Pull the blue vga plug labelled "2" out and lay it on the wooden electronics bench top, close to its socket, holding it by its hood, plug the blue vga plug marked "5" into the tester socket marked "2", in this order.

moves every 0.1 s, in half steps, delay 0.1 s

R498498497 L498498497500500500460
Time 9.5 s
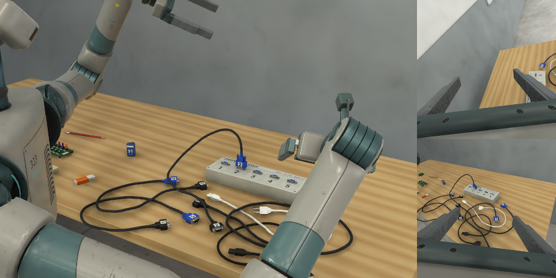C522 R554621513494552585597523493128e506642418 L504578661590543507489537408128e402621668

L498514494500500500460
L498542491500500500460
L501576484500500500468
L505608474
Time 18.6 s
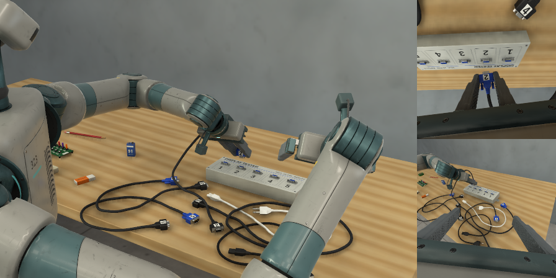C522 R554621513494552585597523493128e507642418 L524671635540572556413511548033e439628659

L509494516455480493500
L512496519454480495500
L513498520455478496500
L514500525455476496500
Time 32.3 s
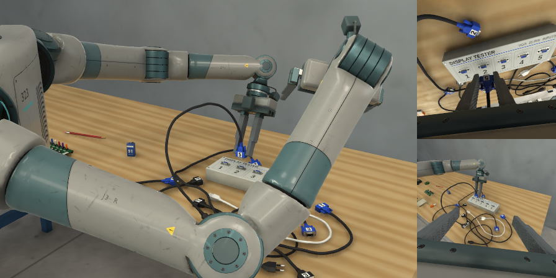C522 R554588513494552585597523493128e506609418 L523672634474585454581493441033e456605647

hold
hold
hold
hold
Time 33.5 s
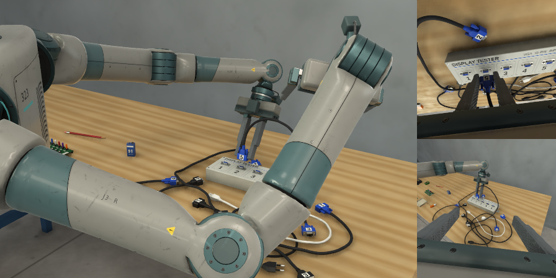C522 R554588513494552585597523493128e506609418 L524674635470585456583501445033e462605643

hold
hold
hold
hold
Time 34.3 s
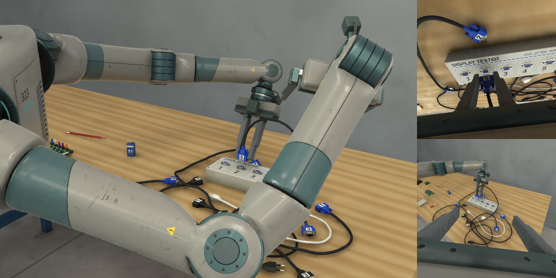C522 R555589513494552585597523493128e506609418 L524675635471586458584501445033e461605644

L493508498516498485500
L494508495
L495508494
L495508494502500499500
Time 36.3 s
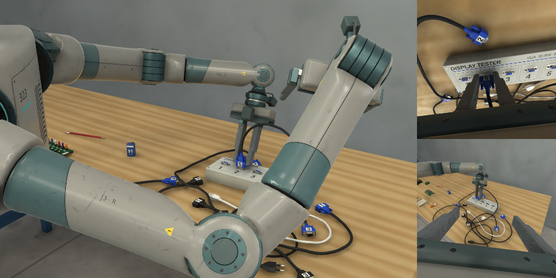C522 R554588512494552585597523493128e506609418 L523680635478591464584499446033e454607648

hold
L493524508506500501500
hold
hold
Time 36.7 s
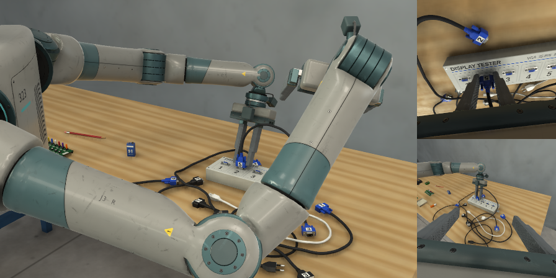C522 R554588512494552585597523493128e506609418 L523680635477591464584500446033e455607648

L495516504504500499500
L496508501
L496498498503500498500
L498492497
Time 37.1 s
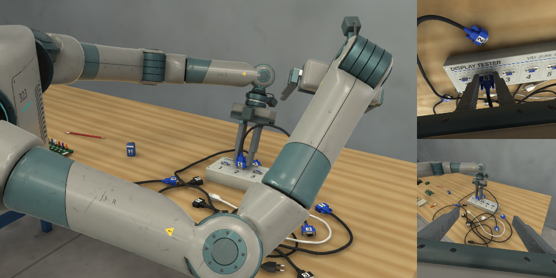C522 R554589513494552585597523493128e507609418 L523680634477591465584500446033e454607648

L498490497500500497500
hold
hold
hold
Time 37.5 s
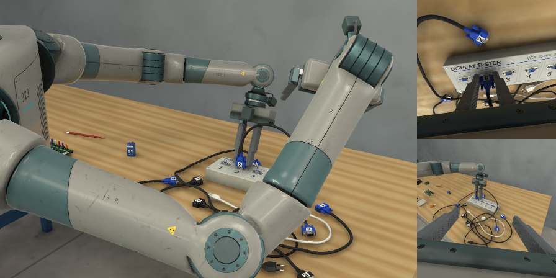C522 R555588513494552585597523493128e507609418 L523680634478591466584499446033e453606649

hold
hold
L498490497500500500519
hold
hold
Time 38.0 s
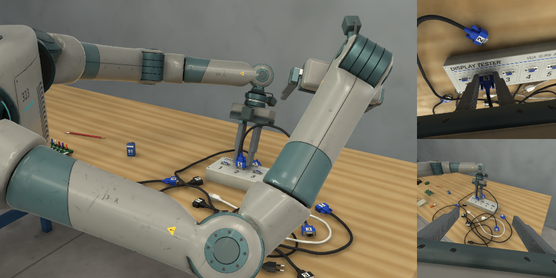C522 R554588513494552585597523493128e506609418 L523679634479591466584499446052e453606649

hold
L502490503
L508470514
L519442528
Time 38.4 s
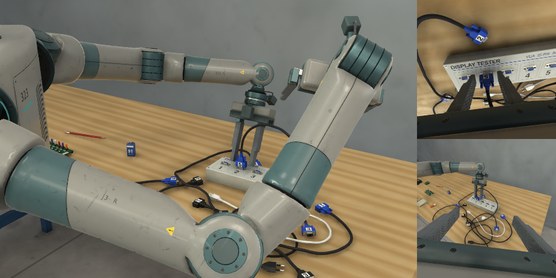C522 R554588513494552585597523493128e506609418 L523678634478591466584499446052e453606649

L525416541500500500500
L533400550
L535392554
L534394552
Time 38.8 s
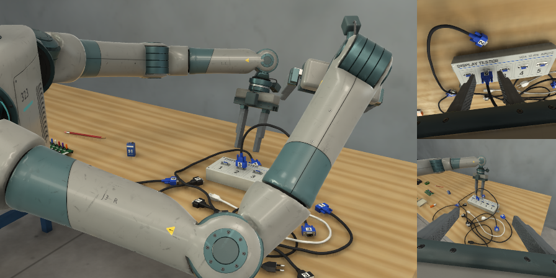C522 R554588513494552585597523493128e506609418 L528666642478591465584499446052e460598647

L530404547
L522426536
L510454520
hold
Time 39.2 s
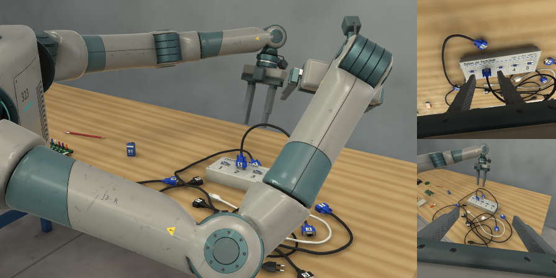C522 R554588513494552585597523493128e506609418 L533651649478591465584499446052e468590642

hold
hold
hold
hold
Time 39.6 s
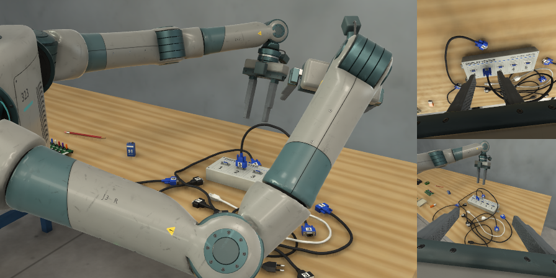C522 R554588513494552585597523493128e506609418 L533650650478591465584499446052e468590642

hold
hold
hold
hold
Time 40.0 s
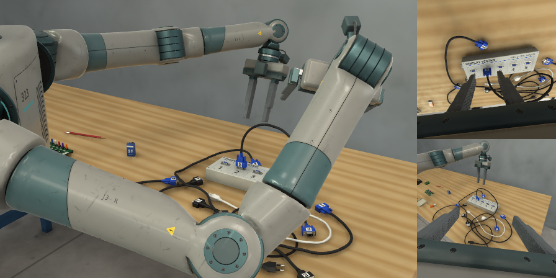C522 R554588513494552585597523493128e506609418 L534650650478591465584499446052e468590642

hold
hold
hold
hold
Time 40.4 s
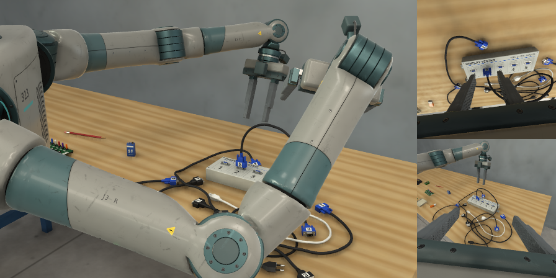C522 R554588513494552585597523493128e506609418 L534650650478591465584499446052e468590642

done
